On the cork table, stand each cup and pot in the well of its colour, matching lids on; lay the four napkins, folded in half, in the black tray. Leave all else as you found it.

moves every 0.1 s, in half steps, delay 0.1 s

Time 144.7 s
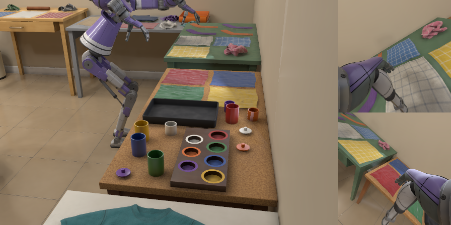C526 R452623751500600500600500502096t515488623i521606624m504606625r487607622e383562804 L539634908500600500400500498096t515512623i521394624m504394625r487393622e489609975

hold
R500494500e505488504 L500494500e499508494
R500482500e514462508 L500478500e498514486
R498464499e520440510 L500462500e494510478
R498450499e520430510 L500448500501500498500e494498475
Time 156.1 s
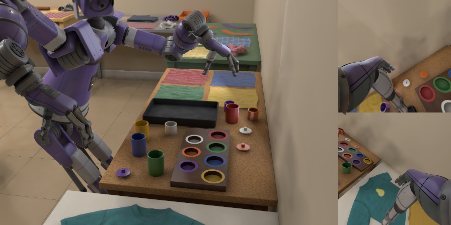C526 R434603438500600500599500484096t515488623i521606624m504606625r487607622e385533503 L548614575500600500401500517096t515512623i521394624m504394625r487393622e504608639

B502486498
B501487499
B501488499
B501490499
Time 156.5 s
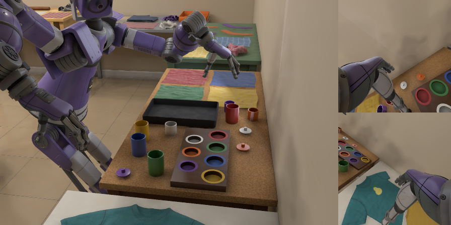C526 R434603432500600500599500483096t515488623i521606624m504606625r487607622e385533498 L547614570500600500401500517096t515512623i521394624m504394625r487393622e504608634

B501491499
B501493499
B501494500
B501495500
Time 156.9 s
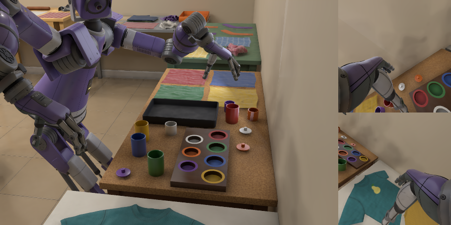C526 R433603428500600500599500483096t515488623i521606624m504606625r487607622e384533495 L547614566500600500402500517096t515512623i521394624m504394625r487393622e503608630

B500496500
B500497499
hold
hold
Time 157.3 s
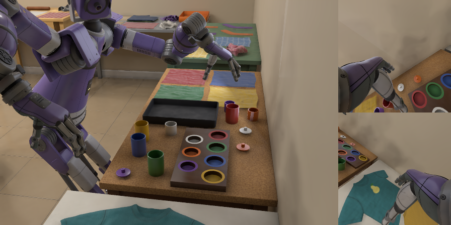C526 R432603427500600500599500483096t515488623i521606624m504606625r487607622e384533493 L547614564500600500402500517096t515512623i521394624m504394625r487393622e503608628

hold
hold
Lr500502501
Li501500500m501500500r500525500
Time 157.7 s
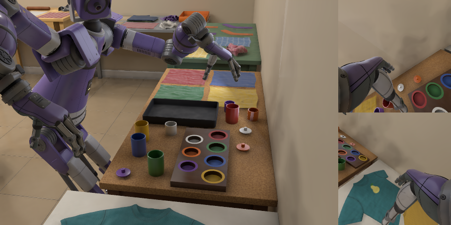C526 R432603427500600500599500483096t515488623i521606624m504606625r487607622e384533493 L547614564500600500402500517096t515512623i521394624m504394625r487393622e503608628

Li502500500m502500500r501555484
Li502500500r502560458
Lr502539446
Lr501512463
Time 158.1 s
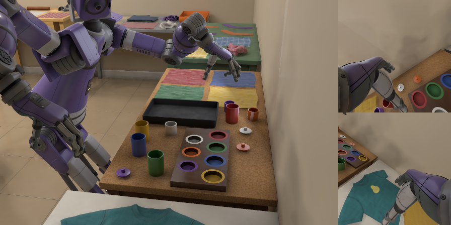C526 R432603427500600500599500483096t515488623i521606624m504606625r487607622e384533493 L547614564500600500402500517096t515512623i523395624m506394625r488447606e503608628

Li501500500r501502483
Lr501500495
L500502503t500497501i500506501m500503500
L503506510500502500500t500491501i500512501m500509500r500500499
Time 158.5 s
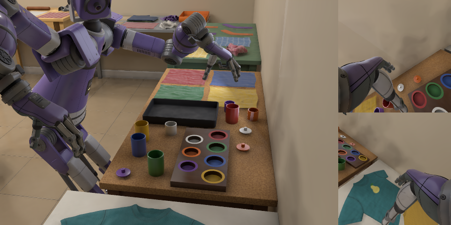C526 R432603427500600500599500483096t515488623i521606624m504606625r487607622e384533493 L547614564500600500402500517096t515512623i524395624m506394625r490460567e503608628

L506512519500506500500t500488501i500514501m500512500e503500532
L512520534500510500500t500488500i500505500m500512500e503500552
L516526549500514500500t500496500i500504500m500505500e499512564
L521536566500518500500t500499500i500501500m500501500e491526573
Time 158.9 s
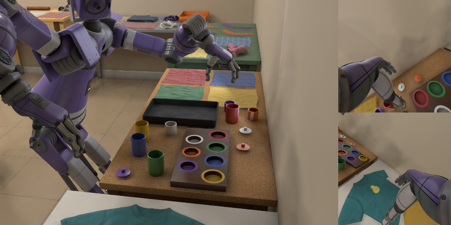C526 R432603427500600500599500483096t515488623i521606624m504606625r487607622e384533493 L548617569500600500403500522077t515499624i524408626m506407625r490460566e504609637

L524544575500520500500t500494501i500505500m500503500r500500499e485532581
L525546581500520500500t500497500i500501500m500502500r500500499
L525548583499522502500t500495500i500501500m500502500
L526546582499522502500t500501500i500499500r500500501
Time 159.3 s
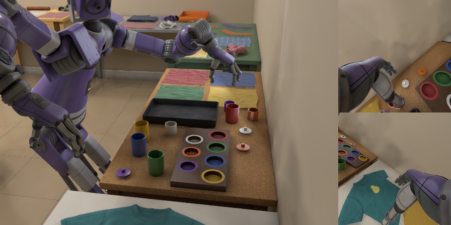C526 R432603427500600500599500483096t515488623i521606624m504606625r487607622e384533493 L553625582500600500406500534070t515496625i524411626m506409625r490460566e501614650

L526546582500522500500i500499500r500500501e468526563
L525548583500522500500
L526548582500522500500
L527548585500522500500
